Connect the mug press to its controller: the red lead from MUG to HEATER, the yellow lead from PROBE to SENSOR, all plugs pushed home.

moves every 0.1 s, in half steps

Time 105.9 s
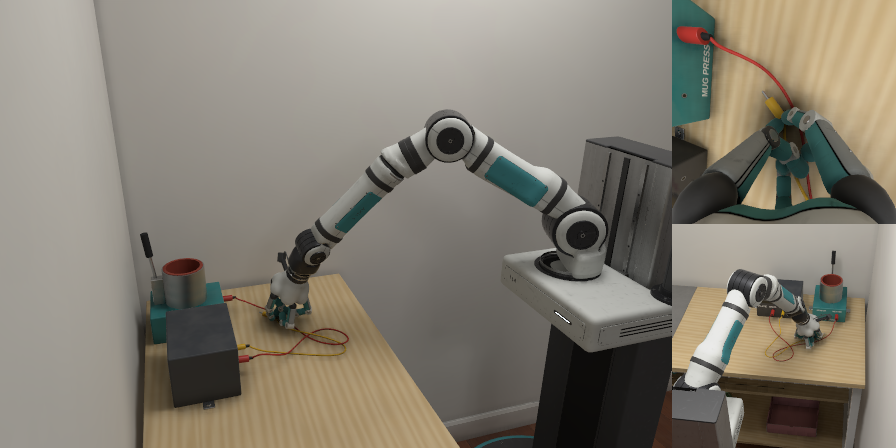C521 R453686574459588524576548456039t500528600i508497647m516522608r484521608l492498648e555562552

R501492502i495502496l497497500
R500484500i494502495l496496500
R502476499i494502496l500497498
R502468499i500500501l504501497
R503466501i502499502l505503498
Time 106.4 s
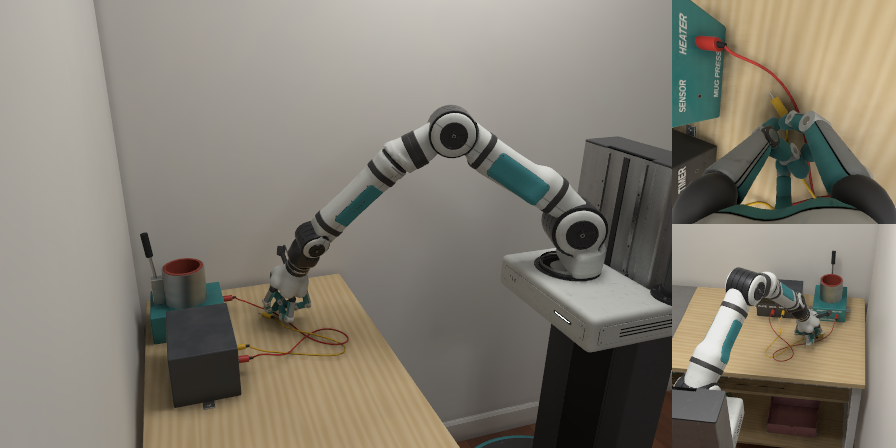C521 R453680574458588524576548456039t500528600i504499644m516522608r484521608l490495646e557560552

R503480501i503499502
hold
hold
Ri507497501l492498501
Ri507497501l492498501
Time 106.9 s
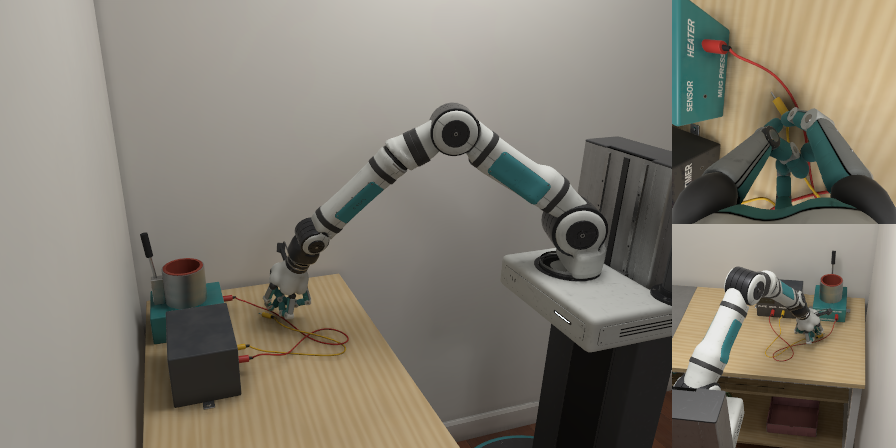C521 R453679574459588524576548456039t500528600i509497645m516522608r484521608l489496646e558559552

Ri508497502l493498500
Ri505498501l497499500
hold
hold
hold
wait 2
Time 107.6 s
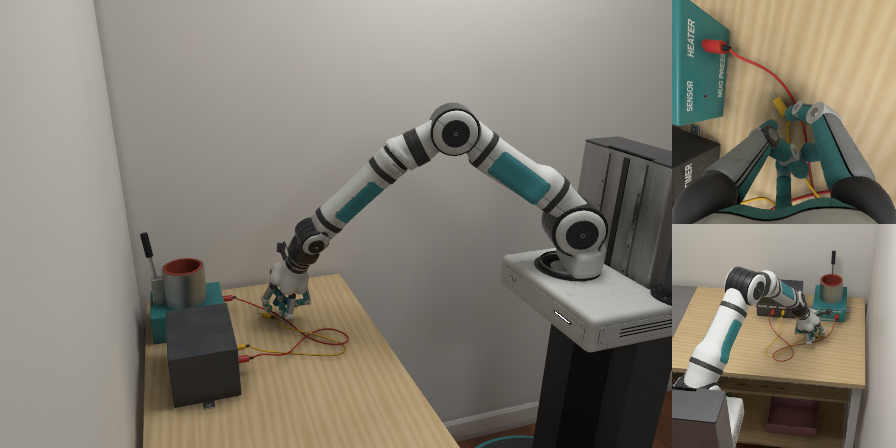C521 R453679574459588524576548456039t500528600i515495646m516522608r484521608l485495647e558559552

R500510500504494507500
R499522496506490513500
R499524496
R499520498
R501516502
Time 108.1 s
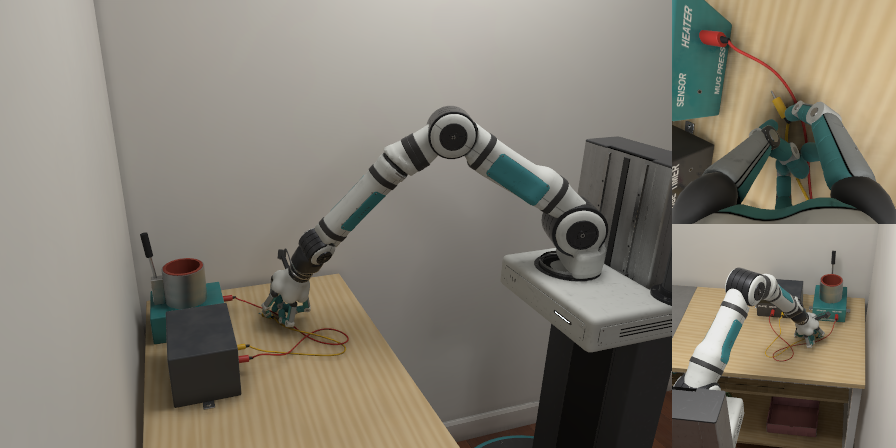C521 R452684573453585524575553461039t500528600i515495646m516522608r484521608l485495647e556561552

R503512503
R503504503
R503500501
R502500499
hold
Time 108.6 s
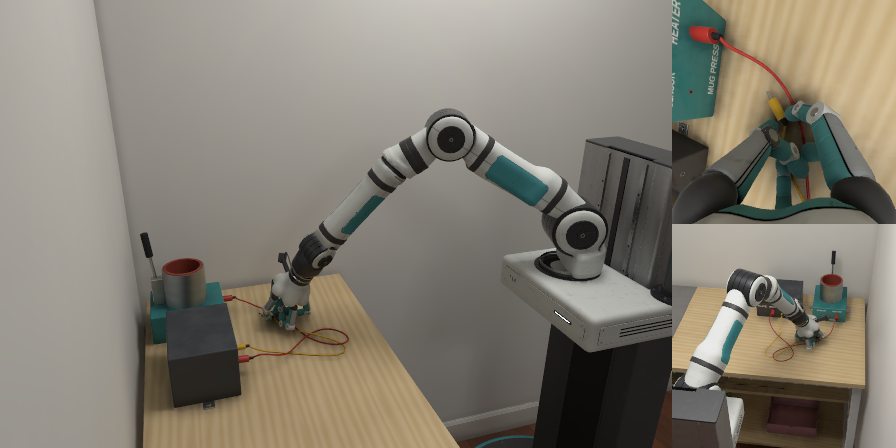C521 R453686574453585524575553461039t500528600i515495646m516522608r484521608l485495647e555562552

hold
hold
hold
R503496501
hold
hold
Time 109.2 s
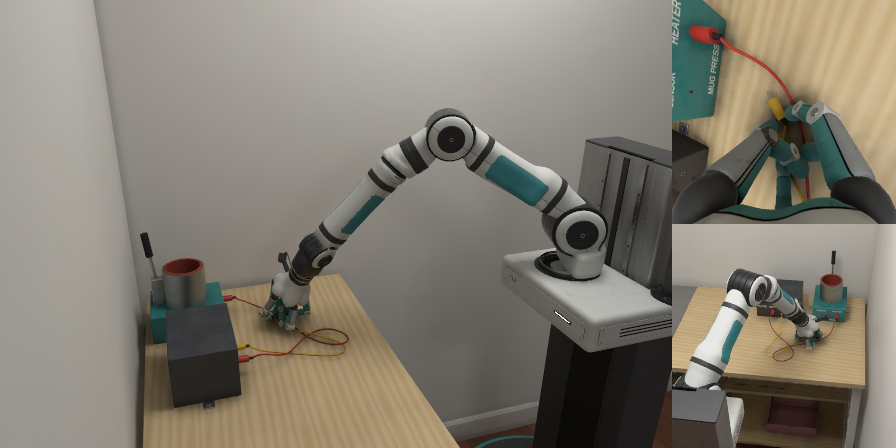C521 R453686574453585524575553461039t500528600i515495646m516522608r484521608l485495647e555562552

hold
Ri493503499l507503499
hold
Ri493503499l508503499
Ri495501499
Ri493501499l506501498
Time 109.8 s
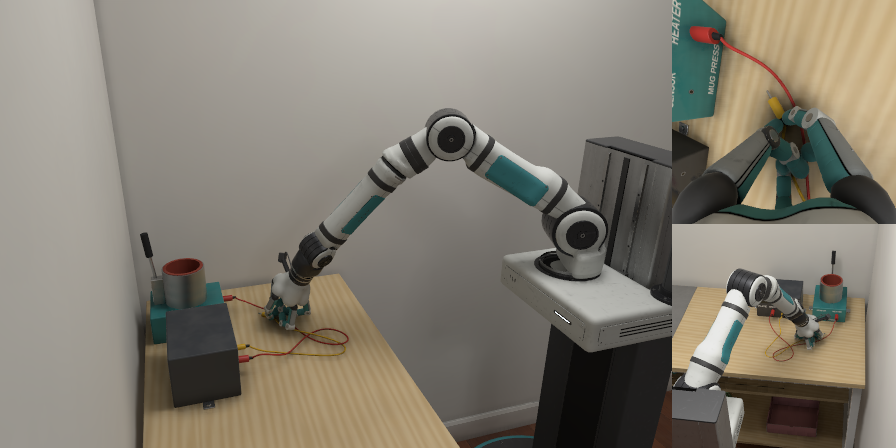C521 R453686574453585524575553461039t500528600i509498646m516522608r484521608l491498647e555562552

Ri491501498l509501497
Ri490501497l511502495
Ri487502493l513502493
Ri488501493l513502492
Ri490499494l512502492
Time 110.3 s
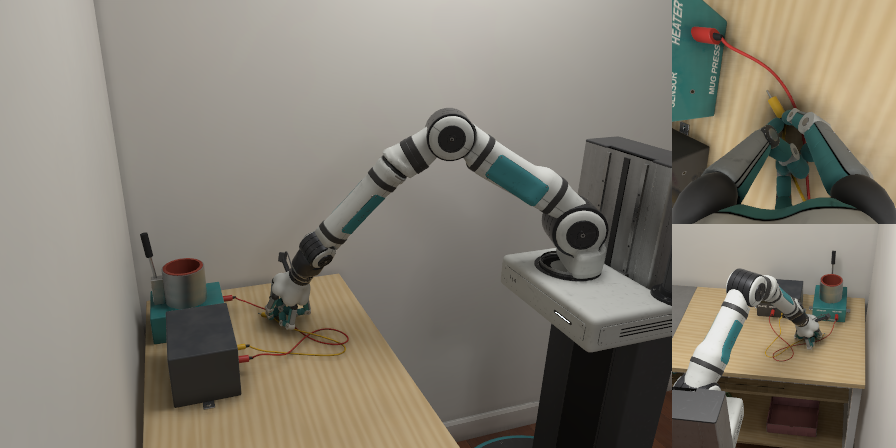C521 R453685574453585524575553461039t500528600i508498648m516522608r484521608l492498647e556561552

hold
hold
R503496501
R503492501
R503484501
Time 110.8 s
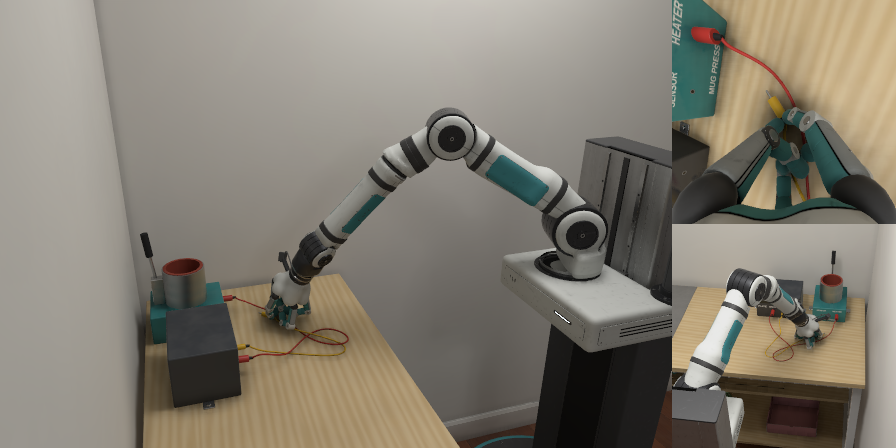C521 R453685574453585524575553461039t500528600i509498648m516522608r484521608l493498647e556561552

R502476499
R502468499
R502466499
R500478500
hold
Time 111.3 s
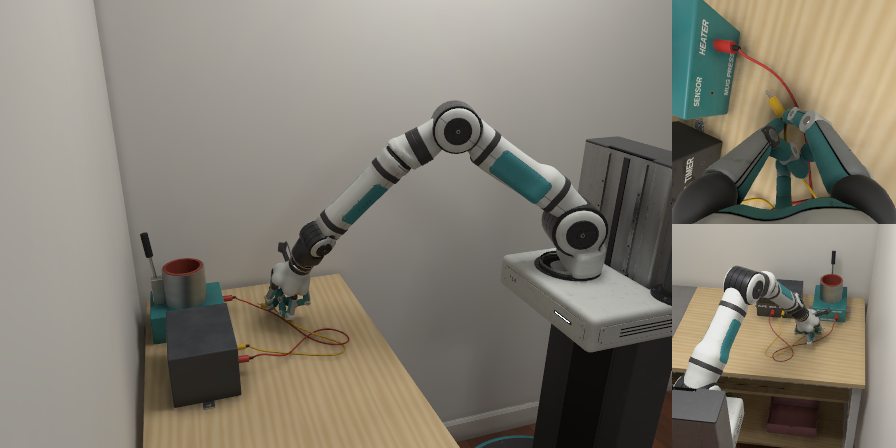C521 R453678574453585524575553461039t500528600i509497648m516522608r484521608l493498647e559557552

R503498501
hold
R503496501501498502500
R500496500504494505500
R498496501506492506500
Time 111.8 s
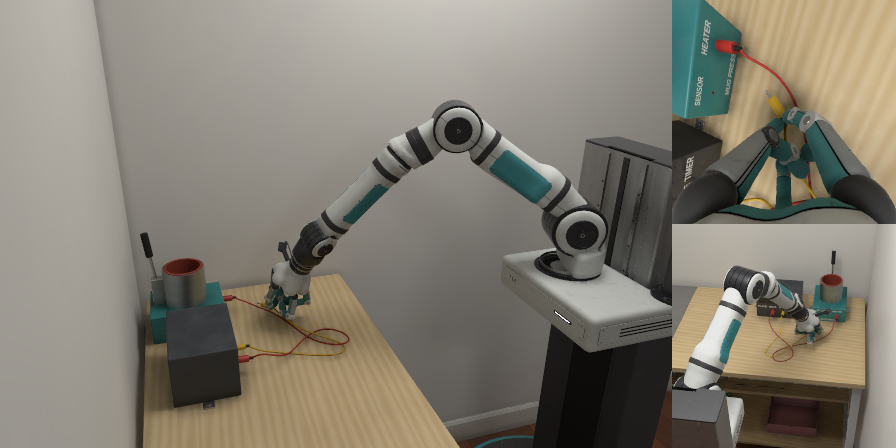C521 R453678574451584524575555463039t500528600i509497648m516522608r484521608l493498647e559557552

R498496501507486508500
R498496501506480511500
R497494503500466513500
R496492506496450512500
R496494508494452508500
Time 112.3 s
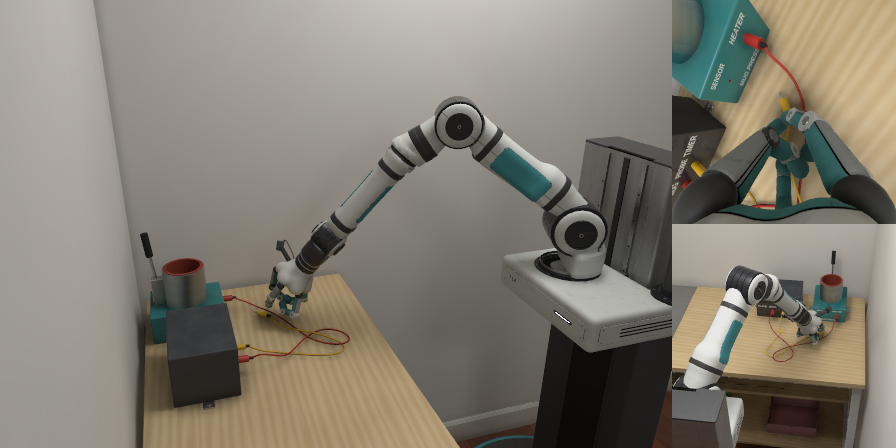C521 R451677574440578515576562482039t500528600i507497647m516522608r484521608l495498645e561555556

R497496505493462504500i499501498l499500500
R498496501494472500500
R498496501497486499500
R501498502500496500500
hold
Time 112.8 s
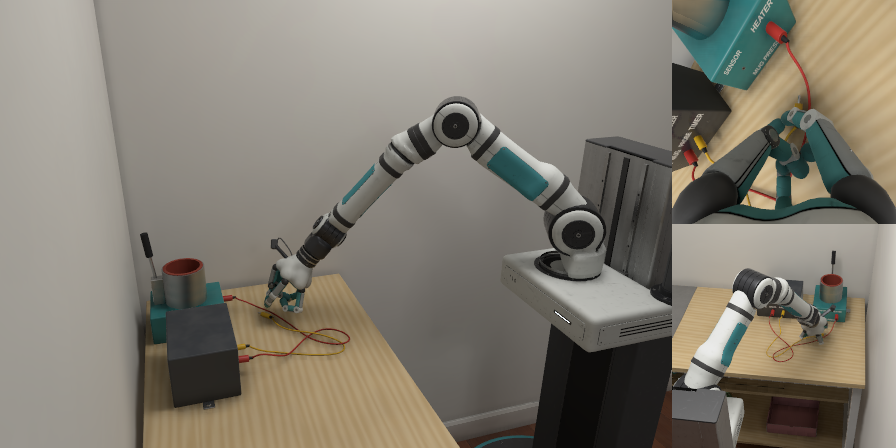C521 R450676574437577495577564500039t500528600i508497646m516522608r484521608l494498645e561557561

hold
Ri506498501l493497501
Ri507498501
Ri507498501l492497501
hold
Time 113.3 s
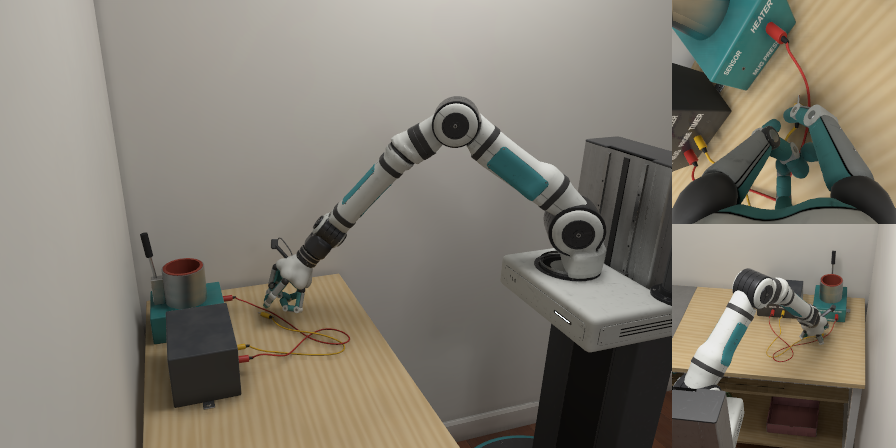C521 R450676574436577495577564499039t500528600i513496647m516522608r484521608l487496646e561557561

hold
hold
hold
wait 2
R504500499501504502500
R506502498501512502500
